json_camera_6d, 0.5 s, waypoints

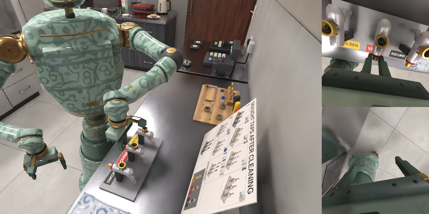R -488 282 821, -2 79 61, -90 25 -35, 110. L -150 152 735, -2 79 62, -34 57 -75, 18. Base. Camera 1561, 2 -79 -61
{"right": {"position": [-0.488, 0.282, 0.821], "rotation": [0.431, 0.562, -0.705, -0.902, 0.247, -0.354], "gripper": 0.110}, "left": {"position": [-0.150, 0.152, 0.735], "rotation": [0.941, 0.226, -0.254, -0.339, 0.574, -0.746], "gripper": 0.018}, "base": [0.000, 0.000, 0.000]}

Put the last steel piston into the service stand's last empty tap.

{"right": {"position": [-0.488, 0.282, 0.821], "rotation": [0.431, 0.563, -0.705, -0.902, 0.247, -0.354], "gripper": 0.110}, "left": {"position": [-0.149, 0.142, 0.727], "rotation": [0.939, 0.228, -0.256, -0.342, 0.573, -0.745], "gripper": 0.029}, "base": [0.000, 0.000, 0.000]}
